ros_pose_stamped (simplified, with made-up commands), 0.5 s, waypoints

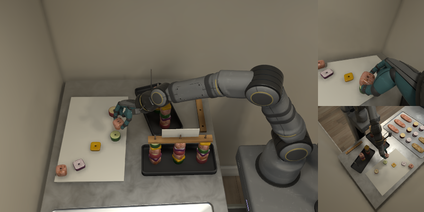R 595 -145 118, 40 30 -87, 60 -80 0, 17, tips 13 18 104, 13 59 105, 5 37 55. Base. Camera 492 614 1055, -3 -66 -75, -100 3 1
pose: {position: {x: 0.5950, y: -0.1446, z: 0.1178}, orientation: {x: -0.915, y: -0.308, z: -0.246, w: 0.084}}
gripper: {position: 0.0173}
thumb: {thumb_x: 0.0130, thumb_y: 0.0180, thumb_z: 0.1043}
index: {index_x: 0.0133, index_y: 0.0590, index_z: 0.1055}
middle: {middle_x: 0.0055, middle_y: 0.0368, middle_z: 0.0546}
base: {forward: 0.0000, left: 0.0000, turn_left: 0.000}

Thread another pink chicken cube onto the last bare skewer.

pose: {position: {x: 0.5361, y: -0.2616, z: 0.1634}, orientation: {x: -0.888, y: -0.380, z: -0.238, w: 0.103}}
gripper: {position: 0.0024}
thumb: {thumb_x: 0.0137, thumb_y: 0.0318, thumb_z: 0.1013}
index: {index_x: 0.0147, index_y: 0.0457, index_z: 0.1023}
middle: {middle_x: 0.0055, middle_y: 0.0378, middle_z: 0.0529}
base: {forward: 0.0000, left: 0.0002, turn_left: 0.000}
